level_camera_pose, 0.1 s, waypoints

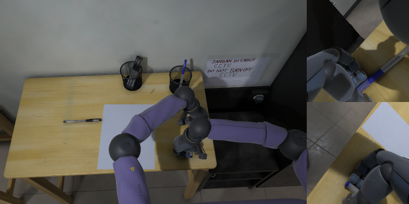R 121 1008 348, 38 93 -3, -92 38 5, 18, tips 17 2 105, 26 36 98, 7 36 98. L 157 1004 466, -22 98 2, -97 -22 7, 21, tips 14 -1 105, 26 -38 99, 7 -38 99. Camera 1012, -1 87 50, 100 1 0
R530752337538593497408538505018t500500500i500500500m500500500 L539751367478598502403478507021t500500500i500500500m500500500

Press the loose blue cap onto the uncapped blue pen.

R530750337537593498407537505018m500499500 L540750367478598502403478506022
